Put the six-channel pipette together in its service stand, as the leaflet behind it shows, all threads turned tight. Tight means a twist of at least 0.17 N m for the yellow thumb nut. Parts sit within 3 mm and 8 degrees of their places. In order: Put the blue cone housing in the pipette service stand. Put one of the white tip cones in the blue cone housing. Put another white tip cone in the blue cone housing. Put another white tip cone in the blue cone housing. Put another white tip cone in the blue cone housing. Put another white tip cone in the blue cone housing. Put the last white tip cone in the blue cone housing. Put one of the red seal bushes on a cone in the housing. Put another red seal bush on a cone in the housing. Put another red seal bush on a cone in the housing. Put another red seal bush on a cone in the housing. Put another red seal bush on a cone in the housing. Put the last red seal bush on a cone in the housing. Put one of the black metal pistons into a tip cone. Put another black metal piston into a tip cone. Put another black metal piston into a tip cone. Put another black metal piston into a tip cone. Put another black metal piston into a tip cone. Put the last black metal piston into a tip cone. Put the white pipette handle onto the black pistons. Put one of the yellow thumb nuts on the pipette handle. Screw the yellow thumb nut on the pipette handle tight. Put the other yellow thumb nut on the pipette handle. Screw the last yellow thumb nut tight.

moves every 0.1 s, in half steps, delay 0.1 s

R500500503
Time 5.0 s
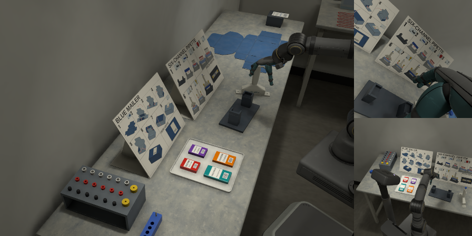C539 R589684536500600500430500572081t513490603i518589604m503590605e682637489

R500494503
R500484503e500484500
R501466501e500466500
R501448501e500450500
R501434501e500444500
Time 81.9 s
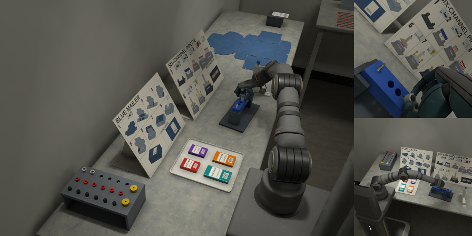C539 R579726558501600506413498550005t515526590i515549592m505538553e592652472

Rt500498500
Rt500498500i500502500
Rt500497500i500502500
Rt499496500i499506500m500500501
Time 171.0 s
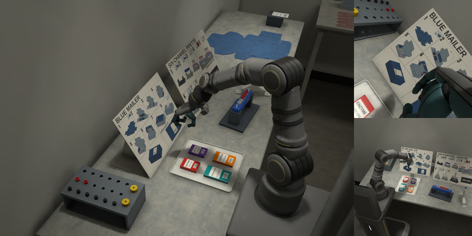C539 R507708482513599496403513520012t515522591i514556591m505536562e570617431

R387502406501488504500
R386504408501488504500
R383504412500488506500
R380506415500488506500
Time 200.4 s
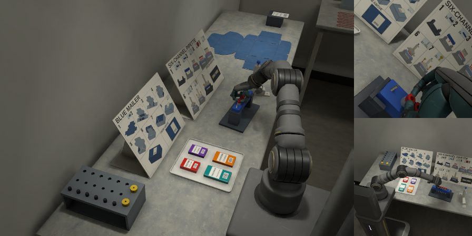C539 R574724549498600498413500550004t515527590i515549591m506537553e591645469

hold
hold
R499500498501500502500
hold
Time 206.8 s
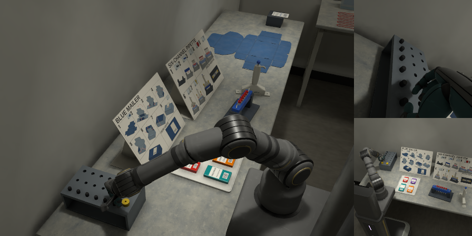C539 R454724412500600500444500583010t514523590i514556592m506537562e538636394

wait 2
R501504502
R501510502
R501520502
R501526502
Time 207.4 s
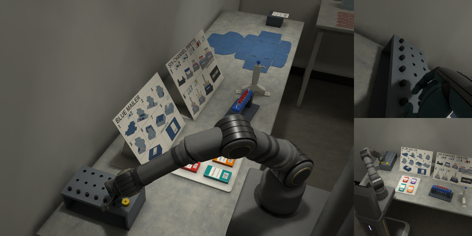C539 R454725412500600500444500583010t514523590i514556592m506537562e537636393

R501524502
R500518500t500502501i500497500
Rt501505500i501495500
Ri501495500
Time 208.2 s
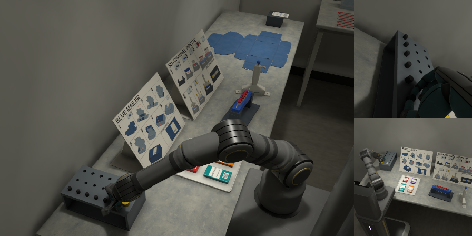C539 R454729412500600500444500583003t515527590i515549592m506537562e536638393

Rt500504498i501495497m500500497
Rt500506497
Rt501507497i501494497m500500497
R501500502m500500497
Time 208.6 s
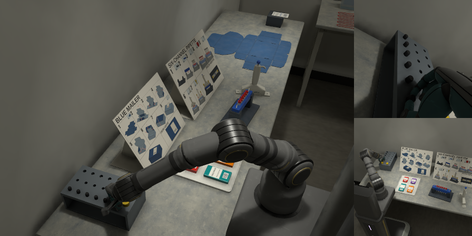C539 R454729412500600500444500583002t515528589i515548591m506537560e536638393

Rt501506498
Rm500500497
R501500502
Rm500500498
Rm500500498
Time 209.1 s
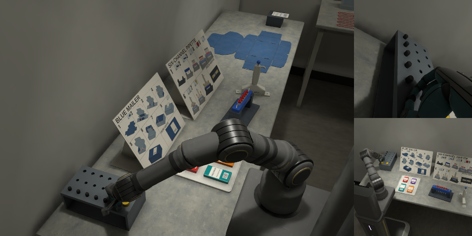C539 R454729412500600500444500583002t515528590i515548591m506537555e536638393

hold
R501500502
Rm500501499
hold
R501490502
R501470502
R501448502
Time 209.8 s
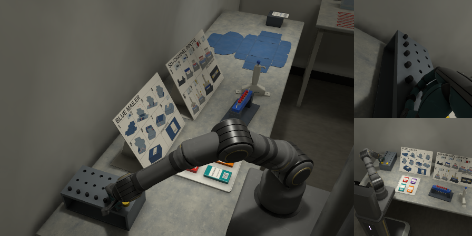C539 R454728412500600500444500583003t515528590i515548591m506538553e537638393

R501430502
R509424514
R524422534499500498500
R543432563497500497500
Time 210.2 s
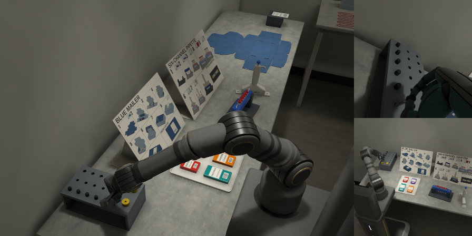C539 R455717414500600500444500583003t515528590i515548591m506538553e541632396

R559448589
R572466605495500498500
R579482613494500496500
R580490615494500496500
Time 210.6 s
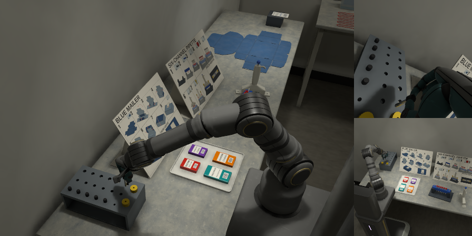C539 R465710429501600498444503583003t515528590i515548591m506538553e550623403

R581494617493500494500
R581496617
R581496619493500494500
R583498618
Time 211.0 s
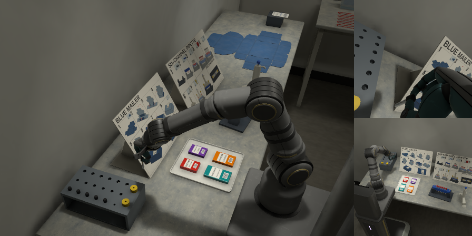C539 R478709448504600494444507582003t515528590i515548591m506538553e557618411

R583498618494500496500
R584498616494500496500
R584496616494502496500
R584496616
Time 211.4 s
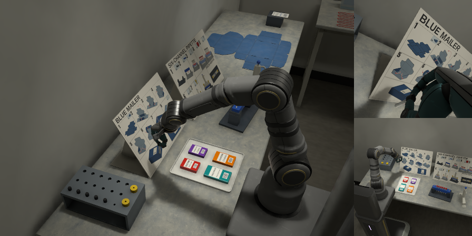C539 R492709467506599491444511582003t515528590i515548591m506538553e562616418

R586498613497500497500
R587498612
R589496612
R589496612499500498500
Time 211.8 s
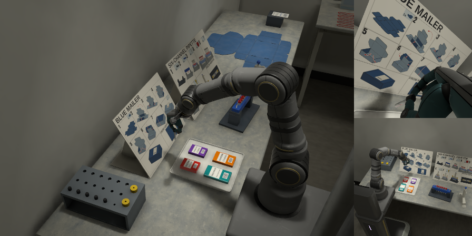C539 R506708485507599489444513582003t515528590i515548591m506538553e566616424

R591496609
R592498608502500499500
R596498607
R598498606504500500500
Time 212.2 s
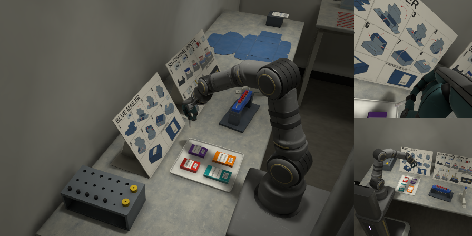C539 R520708503507599489445513582003t515528590i515548591m506538553e568617431

R597496604505500502500
R598496602505500502500
R598496602506500504500
R600498601508498503500
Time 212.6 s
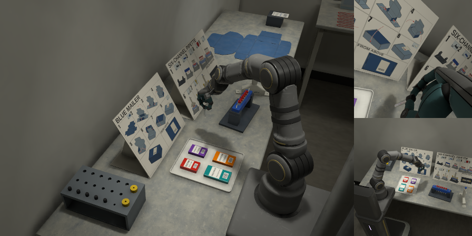C539 R536707520506599491445510583003t515528590i515548591m506538553e572619439

R601498598508498503500
R601498598508500503500
R603498596508500505500
R603498596508500505500
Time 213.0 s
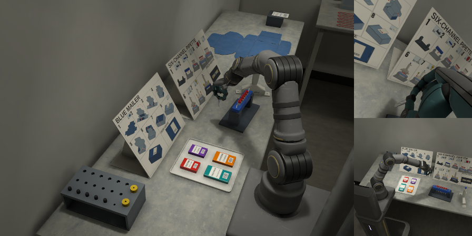C539 R552707536504600495444506583003t515528590i515548591m506538553e578624449

R603496596508500505500
R603496596508500505500
R603498596508500503500
R600500595508500503500
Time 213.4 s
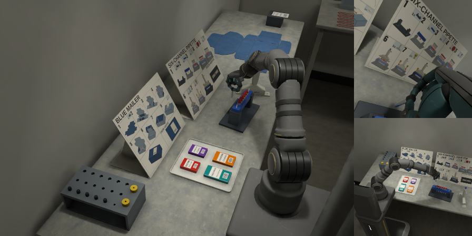C539 R569707552500600499444501583003t515528590i515548591m506538553e585632459

R595504592
R584510581505500502500
R569518568505502502500
R550520547
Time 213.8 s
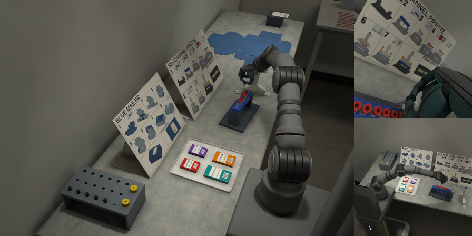C539 R583708566499600502444498583003t515528590i515548591m506538553e591646469

R528514528
hold
hold
hold
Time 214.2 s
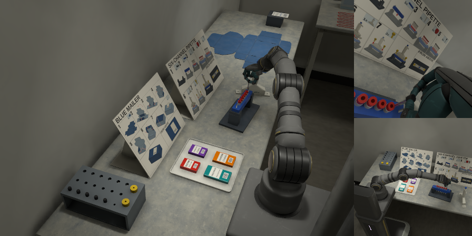C539 R587710570498600503444497583003t515528590i515548591m506538553e593652472

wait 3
R497498499
R495498498
hold
hold
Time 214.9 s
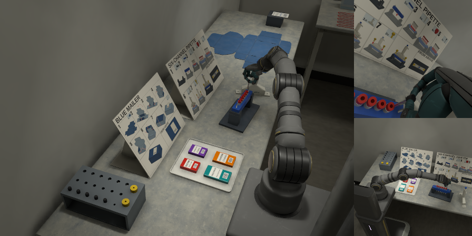C539 R586710569499600503444497583003t515528590i515548591m506538553e593651472

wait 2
R497502499
R497506497
R497510497
R497510497
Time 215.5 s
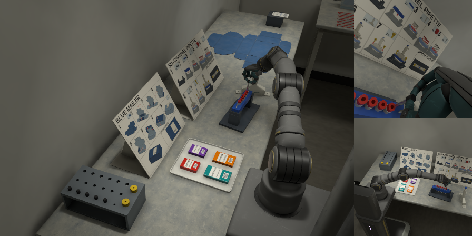C539 R586711569499600503444497583003t515528590i515548591m506538553e593651471

R497510499
R497510499
R497512499
R497512499
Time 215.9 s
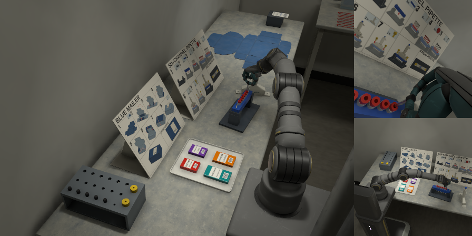C539 R586712569499600503444497583003t515528590i515548591m506538553e593651472

R498514501
R500514500
R500514500
R499514498
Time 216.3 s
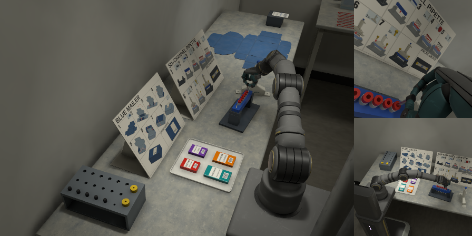C539 R586715569499600503444497583003t515528590i515548591m506538553e593652472

R497514499
R498514501
R498514501
R500514500
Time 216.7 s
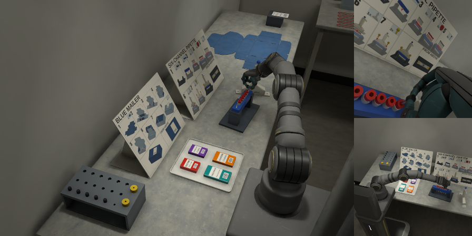C539 R586717569498600503444497583003t515528590i515548591m506538553e593653472

R499514498
R499514498
R497514499
R498516501
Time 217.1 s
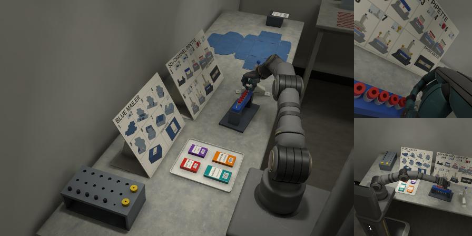C539 R586720569499600503444497583003t515528590i515548591m506538553e593654473

R498514501t501505498i501495498
R500510500t500502499i500498499
Rt500499500i500501500
hold
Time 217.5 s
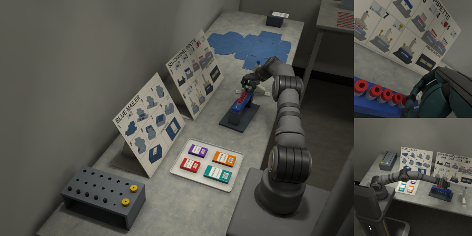C539 R586722569499600503444497583003t515528590i515549591m506538553e593655473

Rt500498500i500502500
Rt500497500i500502499
Rt500496500i500504500
Rt500498500i499504500m500499502
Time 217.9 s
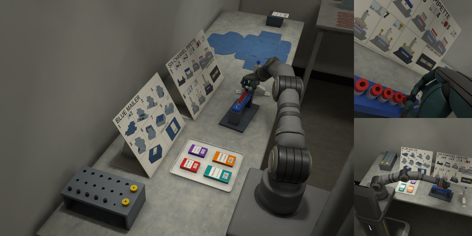C539 R586722569499600503444497583007t515525590i515551591m506538553e593655473

Rm500499505
R497492499t500500501
R497474499499498498500i500501500m500500505
R489458489m500500505
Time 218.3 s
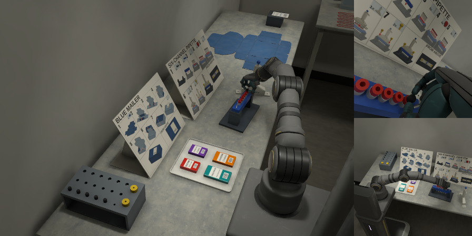C539 R586722569499600503444497583010t515523590i515555591m506537558e593654473

R474448471497500499500
R455452444495500498500
R435462420492500497500
R422474401489500493500
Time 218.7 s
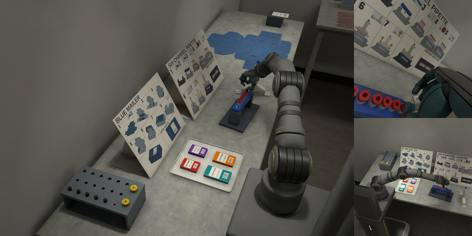C539 R582714564500600501444499583010t515523591i515555591m506537562e590643467

R414484391488500492500
R412490386486500492500
R412494386486500490500
R412498386484500491500
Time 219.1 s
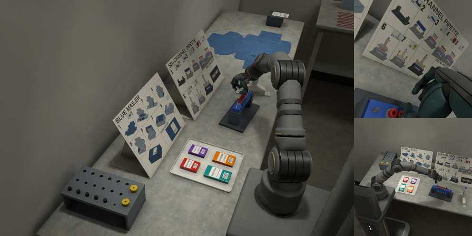C539 R568712546504600496444506583010t515523591i515555591m506537562e583629456

R410498387484500491500
R411500388484500491500
R411500388486500490500
R411500388486498490500
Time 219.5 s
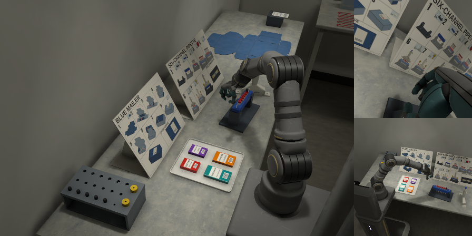C539 R554711527509599487445515582010t515523591i515555591m506537562e576622445

R411500388486498492500
R409500389486500492500
R408502392489500493500
R406502392492500495500
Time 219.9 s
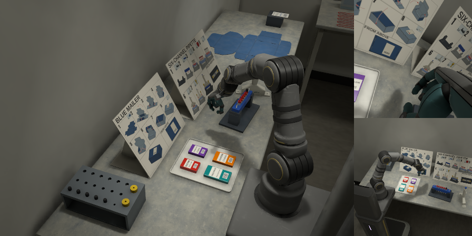C539 R540711509514597481445524580010t515523591i515555591m506537562e572618435

R406504392494500496500
R404504393495500498500
R404506393
R403506396
